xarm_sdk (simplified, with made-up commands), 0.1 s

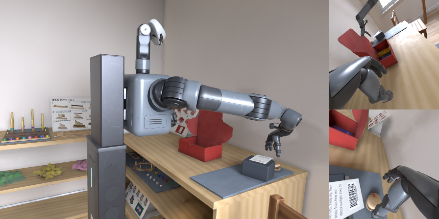R 712 -213 867, 0 1 -100, 51 86 1, 88, tips 16 -6 124, 28 98 125, 6 99 125, -17 99 121. L 443 414 910, -1 1 -100, -34 94 1, 50, tips 17 -14 123, 27 -80 124, 6 -80 125, -13 -40 67. Base. Camera -354 -895 1216, 50 86 -13, 87 -50 3
right.set_servo_cartesian([711.6, -213.0, 867.1, 179.7, -0.2, 149.2])
right.set_gripper_position(775)
right.move_thumb(16.4, -5.6, 123.6)
right.move_index(28.3, 98.1, 125.3)
right.move_middle(5.6, 98.8, 124.8)
right.move_ring(-17.2, 98.7, 121.0)
left.set_servo_cartesian([442.7, 414.3, 910.3, 179.4, -0.2, -160.3])
left.set_gripper_position(443)
left.move_thumb(16.6, -13.7, 123.1)
left.move_index(26.6, -80.1, 124.5)
left.move_middle(5.6, -80.4, 124.7)
left.move_ring(-13.1, -40.1, 66.7)
base.move(0.0, 0.0, 0.0)

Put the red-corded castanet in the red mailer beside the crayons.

right.set_servo_cartesian([711.0, -215.0, 859.9, 179.7, -0.1, 149.1])
right.set_gripper_position(768)
right.move_thumb(16.4, -3.6, 124.6)
right.move_index(28.3, 99.1, 125.2)
right.move_middle(5.6, 98.9, 124.8)
right.move_ring(-17.2, 97.7, 121.0)
left.set_servo_cartesian([442.9, 414.3, 910.2, 179.5, -0.2, -160.3])
left.set_gripper_position(442)
left.move_thumb(16.7, -13.9, 123.1)
left.move_index(26.3, -80.3, 124.5)
left.move_middle(5.6, -80.6, 124.7)
left.move_ring(-13.2, -39.7, 67.0)
